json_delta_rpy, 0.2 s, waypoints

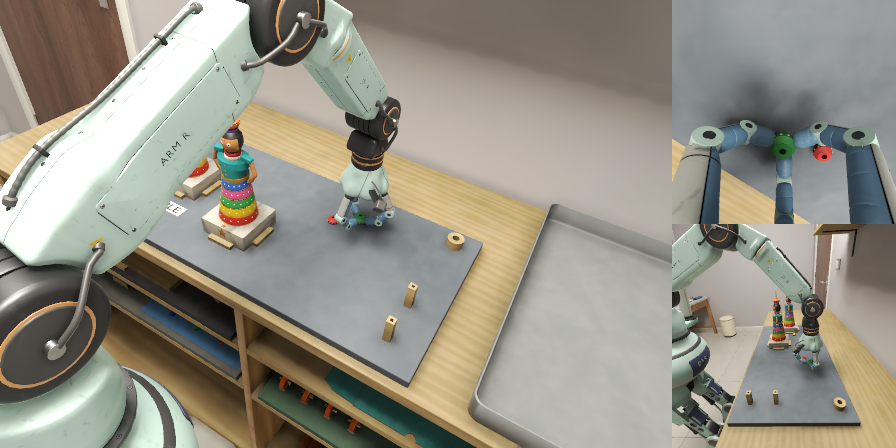R 568 -52 33, 0 0 -100, -28 96 0, 22, tips 0 -20 132, 16 9 131, -16 9 131. Base. Camera -107 -354 678, 66 35 -67, 52 -85 7

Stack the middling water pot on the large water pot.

{"arm": {"position": {"x": -7.2, "y": 4.8, "z": 29.4}, "grip": 0.05, "thumb": {"thumb_x": 0.0, "thumb_y": 6.0, "thumb_z": -3.6}, "index": {"index_x": -8.6, "index_y": -5.4, "index_z": -5.5}, "middle": {"middle_x": 7.7, "middle_y": -5.1, "middle_z": -5.1}}, "base": {"forward": -0.2, "left": 0.2, "turn_left": 0.0}}
